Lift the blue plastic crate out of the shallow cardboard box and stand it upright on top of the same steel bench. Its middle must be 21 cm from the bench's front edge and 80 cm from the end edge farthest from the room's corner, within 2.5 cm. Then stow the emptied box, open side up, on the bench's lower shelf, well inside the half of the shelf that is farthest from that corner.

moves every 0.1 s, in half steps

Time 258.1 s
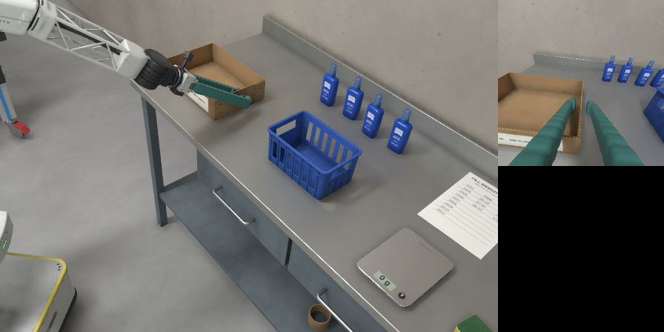C544 R508755608566557549560500420034e335627519

hold
hold
hold
hold
hold
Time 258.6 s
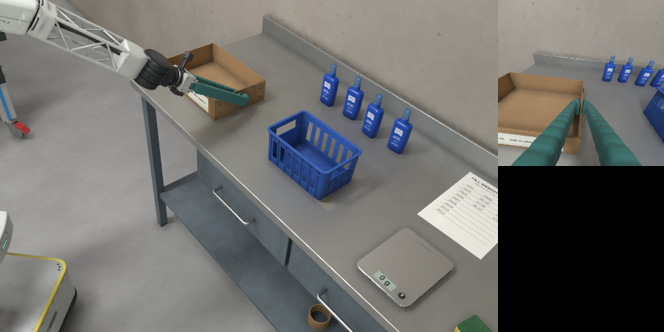C544 R508755608566557549560500420003e335627519

hold
hold
hold
hold
R499480498501500502500
R497460497503500503500
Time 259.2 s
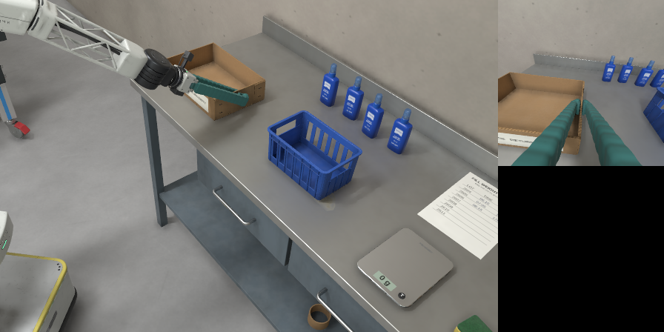C544 R508755608566557549560500420002e335627519

R485444489
R475440482505500502500
R471450478
R475472482
R485488491501500502500
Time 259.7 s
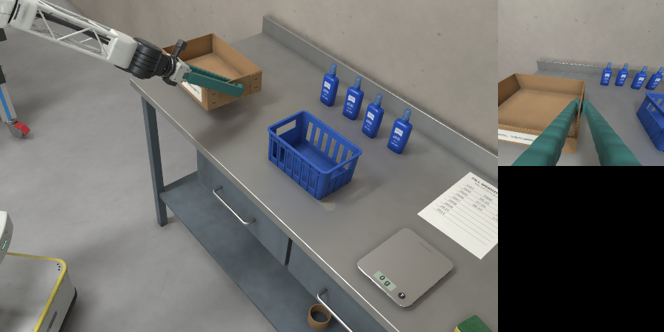C544 R502741604565557551560503420003e326622514

hold
hold
hold
R488498481
R474498463
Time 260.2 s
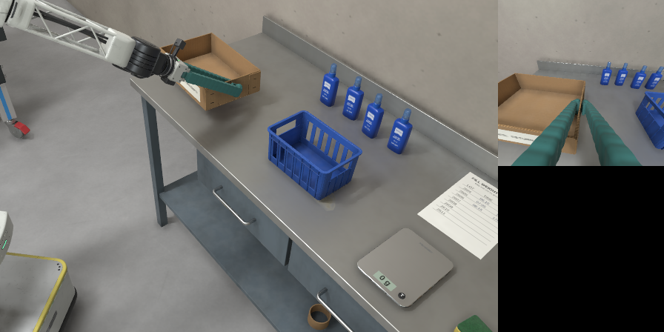C544 R501741602564557550560503420003e324622514

R455494441503500501500
R444500426
R435498415
R434500411
R433500409
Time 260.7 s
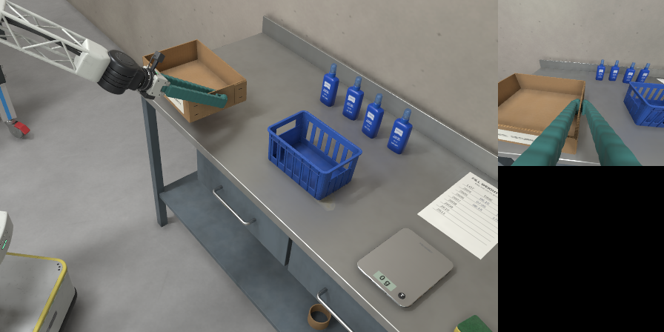C544 R487740583565556552560504420003e310616504

R431500410498498505500
R433500409
R433502409
R433502409
R431500410
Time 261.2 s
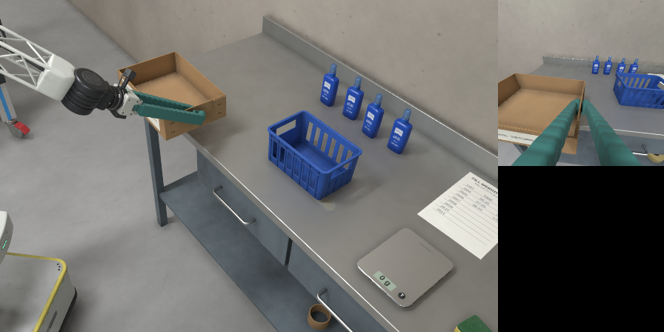C544 R470739558564556552561504421003e293612495

R432500412
R432500412
R433500409499498503500
R433502409
R437512408498500505500
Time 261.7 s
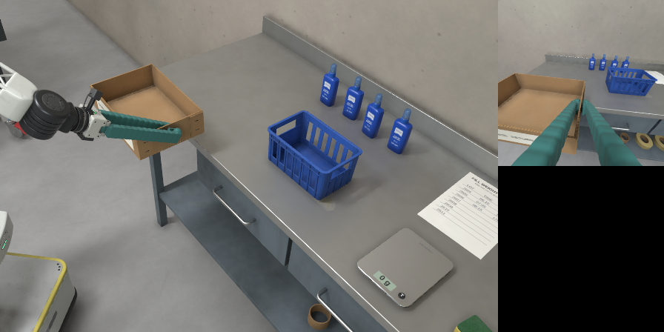C544 R452739534564555554562504422003e278610491

R440522410
R453548416
R469572426
R489594444
R505606461498498505500
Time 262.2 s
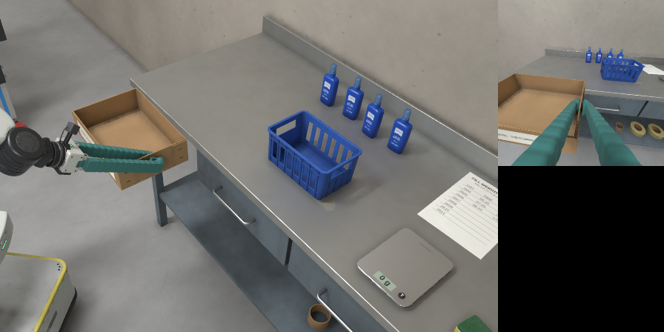C544 R442752514564556553562504422003e281610487

R515612474
R518610477
R519610479
R519610479
R519608479
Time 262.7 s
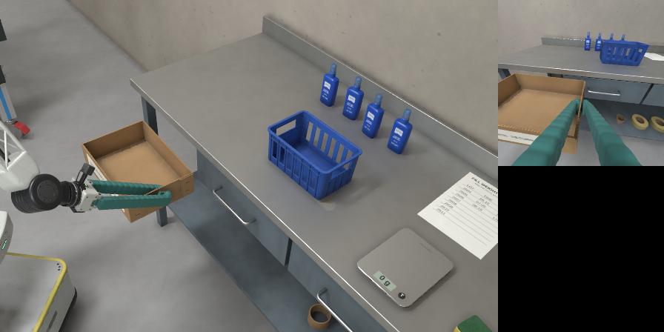C544 R447781508562557554563504422003e310617476

R519608479
R520608481501500502500
R522608480
R521608478
R521608478
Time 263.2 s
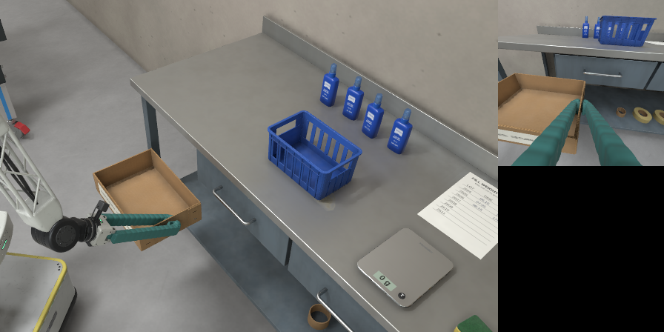C544 R453810502562557554563505423003e341631463

R520608481
R521608482
R522606484500498500500
R520608487
R521608489501500502500
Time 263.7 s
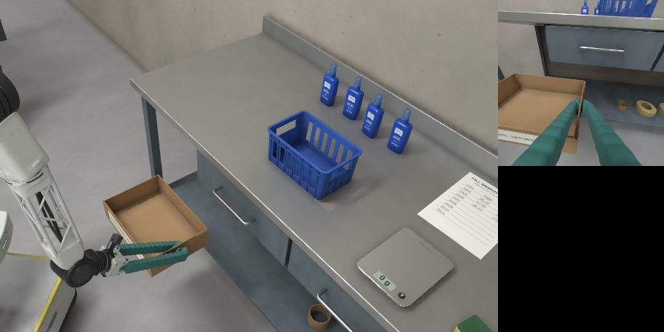C544 R458836498561557555564505423003e370653450

R523608492
R524608496
R524608501
R525608502
R525608507
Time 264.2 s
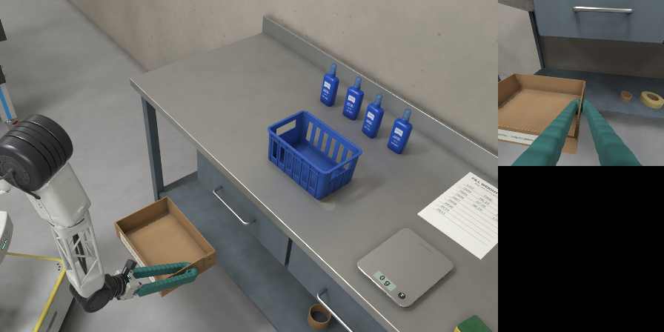C544 R465868497561557555564505423003e394679442

R524606509
R524606511498500501500
R524600511
R522590510
R517566508
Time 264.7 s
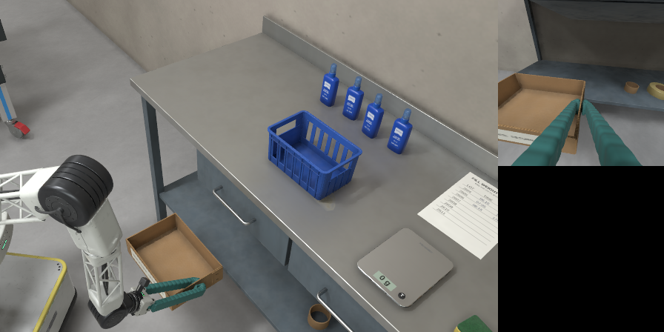C544 R472895500560557555565505424003e411705441

R509546507
R505522502501500502500
hold
hold
hold
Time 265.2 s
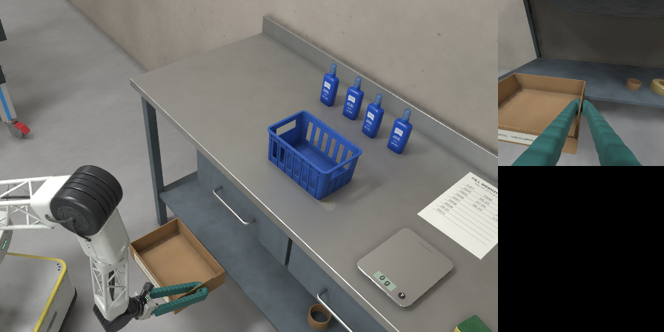C544 R473901501560558555565505424003e414711441

R516500513
R536500528
R558502545
R576502555
R585504562
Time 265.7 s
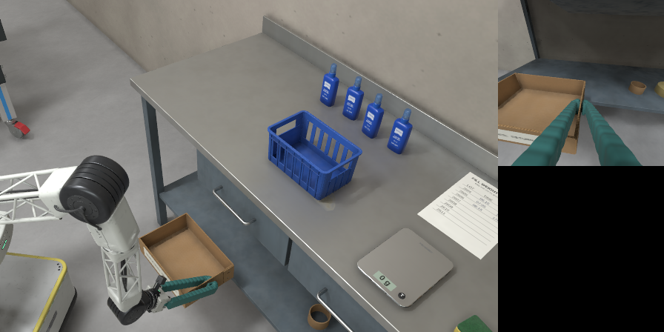C544 R484902510560558556565506424003e418712452

R588504564
R589502566
R590504568
R589504566499504498500
R589506566
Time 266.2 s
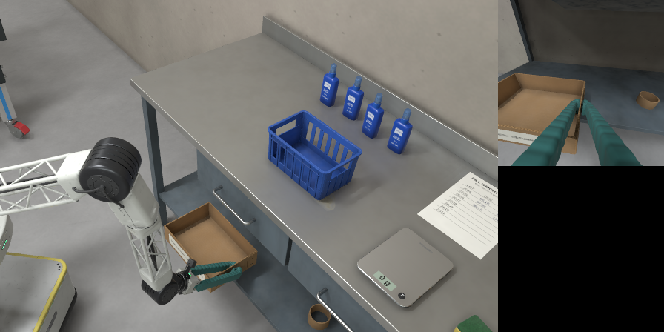C544 R508903527560558555565505424003e423715472

R589504566
R591504565
R591502565
R591502565
R589506566
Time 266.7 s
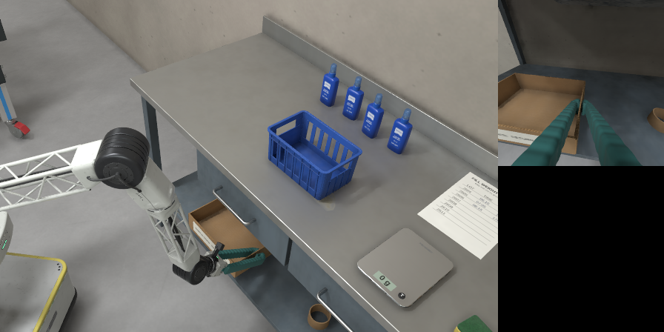C544 R532904545560559555565505424003e427721489

R588508563
R576520557
R560534544
R539538529
R521532513
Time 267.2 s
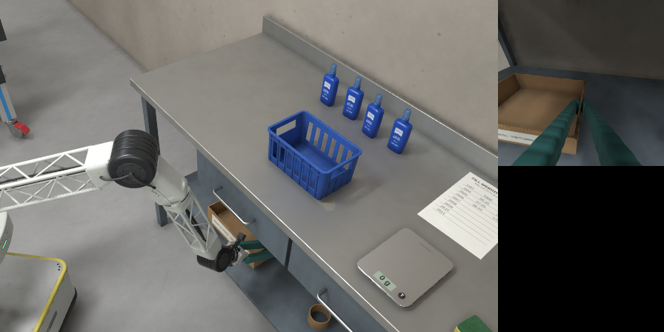C544 R549910559560559554564505424003e431732499

R511522504
R503514503
hold
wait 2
R500500500500500500538
hold
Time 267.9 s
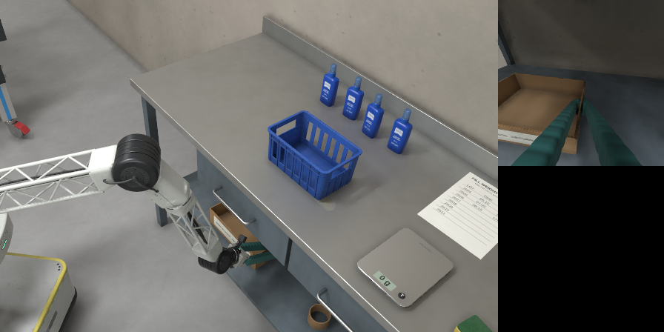C544 R551914560561558554564504423003e432736500

hold
hold
hold
hold
hold
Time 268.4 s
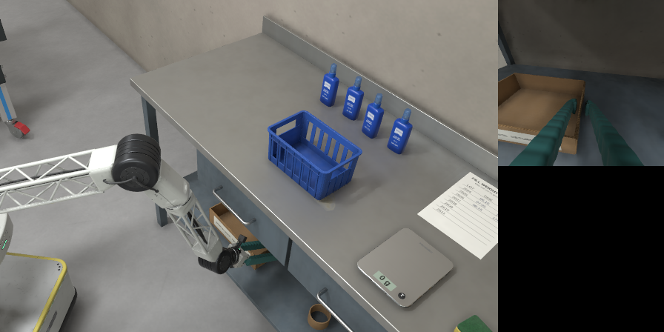C544 R551914560561558554564504423033e432736500

hold
hold
hold
R499498498
R493484494
R487468490
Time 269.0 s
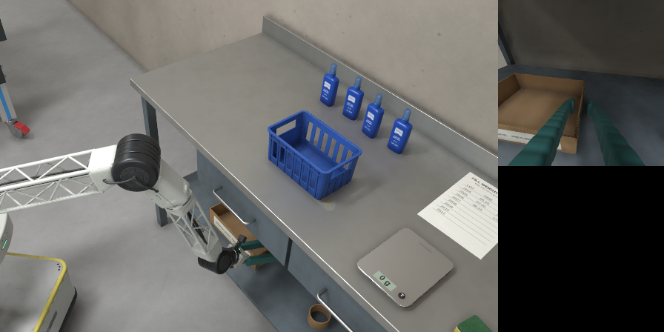C544 R550913559561558554564504423044e432735500

R478446485
R472432479
R466418471
R462422462
R457434445
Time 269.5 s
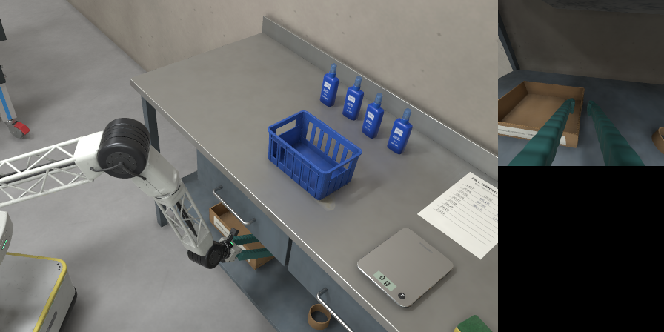C544 R543895552562557554563504423044e425717495

R454452433501498502540
R452464423501498502540
R451470421501498502540
R455474426499498503540
R462478438501498502540
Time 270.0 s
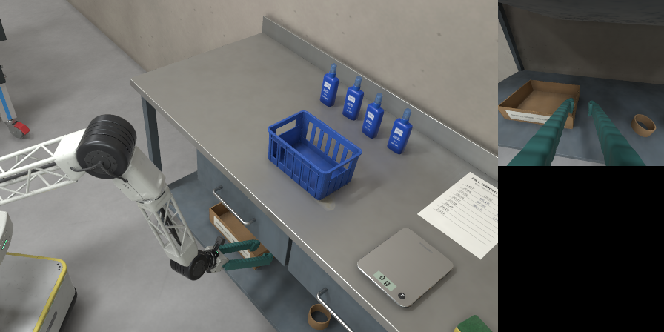C544 R530885533562558553563504423053e419704480

R473484453500498500537
R481492467
R491494484
hold
hold
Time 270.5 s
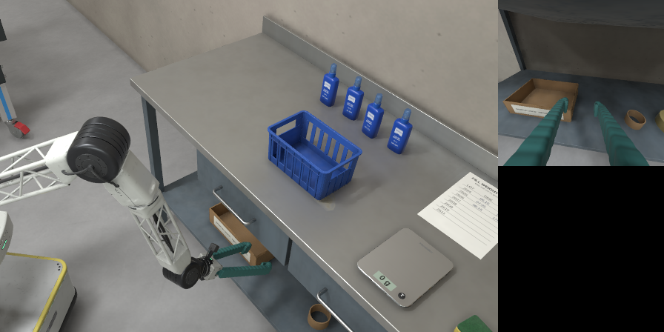C544 R526883526561558554564504423090e416701474

hold
hold
hold
hold
hold
